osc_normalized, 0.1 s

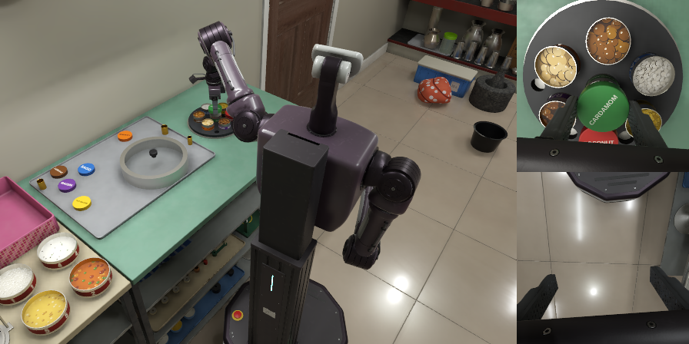R 365 -88 731, 0 0 -100, 0 100 0, 110. L 410 615 876, 0 0 -100, 79 62 -1, 58. Base. Camera -797 -281 1851, 65 36 -67, 51 -86 3

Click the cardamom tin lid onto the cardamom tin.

[-0.002, -0.001, 0.001, 0.000, 0.000, 0.000, -1.00, 0.000, 0.000, -0.006, 0.000, 0.000, 0.000, 0.13, 0.000, 0.000, 0.000]
